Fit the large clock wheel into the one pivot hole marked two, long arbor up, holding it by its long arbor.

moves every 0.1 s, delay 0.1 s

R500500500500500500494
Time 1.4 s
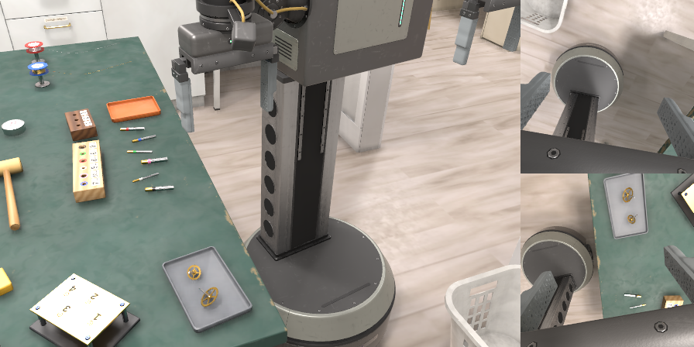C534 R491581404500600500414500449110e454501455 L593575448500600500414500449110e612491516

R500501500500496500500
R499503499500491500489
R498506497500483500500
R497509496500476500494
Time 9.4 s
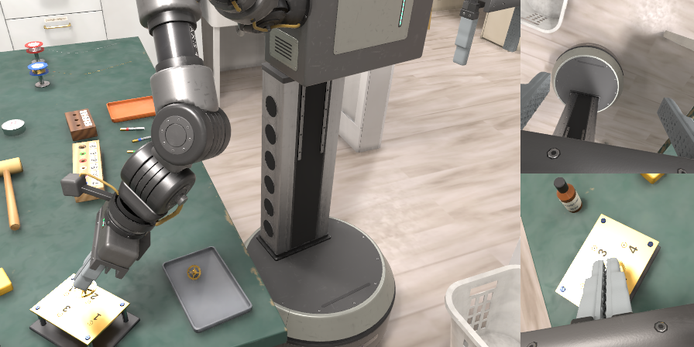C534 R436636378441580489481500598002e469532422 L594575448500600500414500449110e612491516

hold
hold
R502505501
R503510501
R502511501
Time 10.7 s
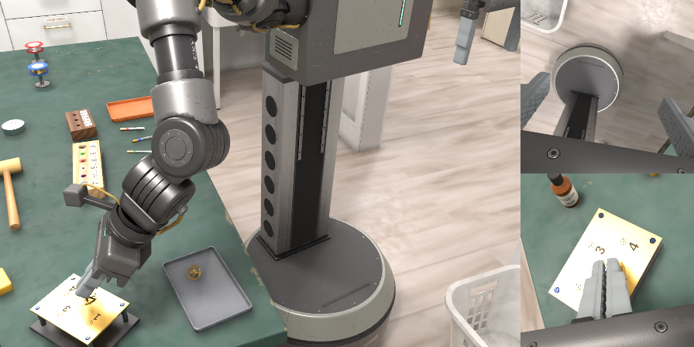C534 R436640378441580488481500598002e470534421 L594575448500600500414500449110e612491516

R502501499
R501501499
R499501500
R498501501
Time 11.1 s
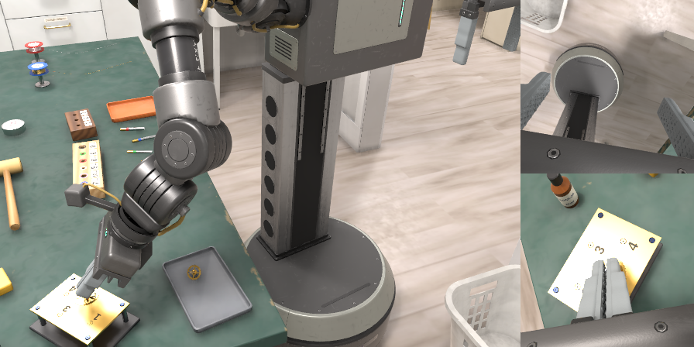C534 R436640378440579489481500598002e470535421 L594575448500600500414500449110e612491516

hold
R500501501
R501501500
hold
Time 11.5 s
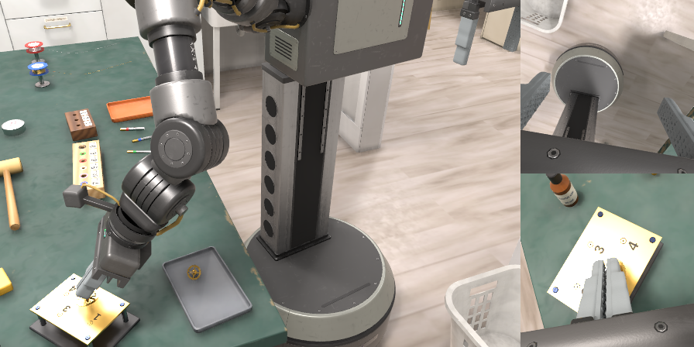C534 R436641378441580489481500598002e470535421 L594575448500600500414500449110e612491516

hold
R501501500500500500522
hold
hold
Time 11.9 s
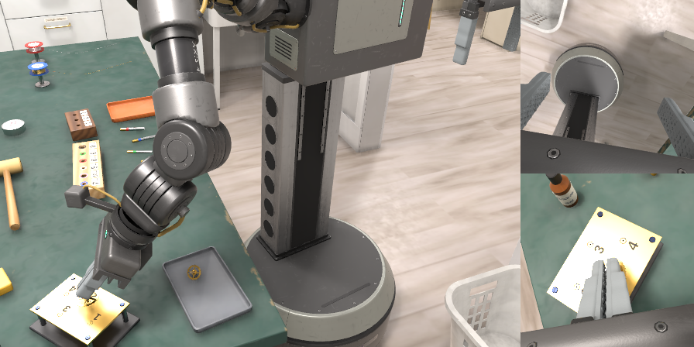C534 R437641378440580489481500598004e470535420 L593575448500600500414500449110e612491516

hold
hold
R500499500
R502494501
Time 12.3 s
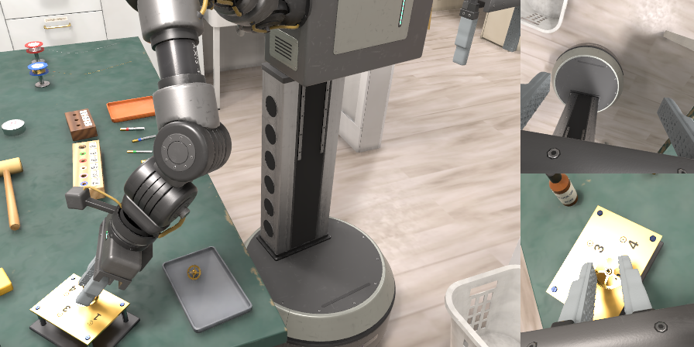C534 R437641378441580489481500598024e470535420 L593575448500600500414500449110e612491516

R507487501
R514476503e498484508
R522465505e497479511
R525458505e496477513
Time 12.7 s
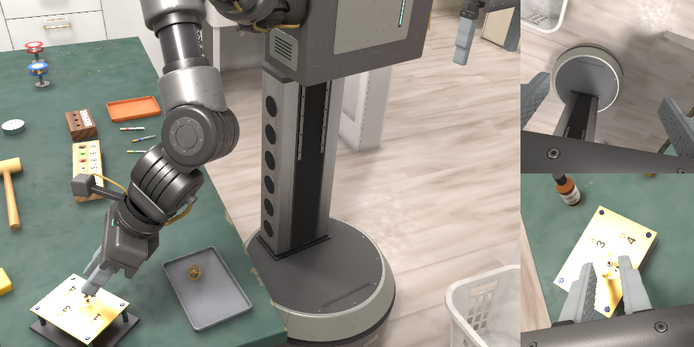C534 R442632379441580489481500598024e469529423 L593575448500600500414500449110e612491516

R526457505e499478512
R521467504
R511483502
hold
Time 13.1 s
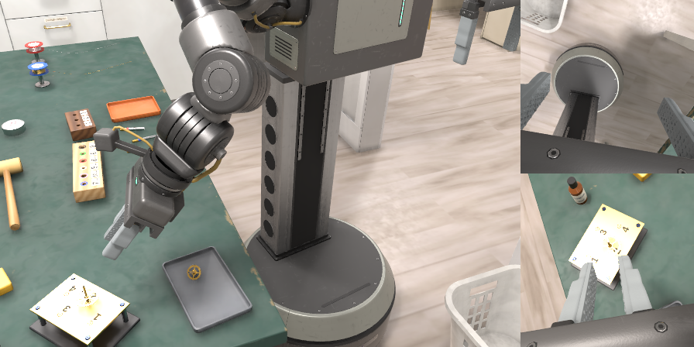C534 R450619381441580488481500598024e470522427 L594575448500600500414500449110e612491516

hold
R499500500
hold
hold
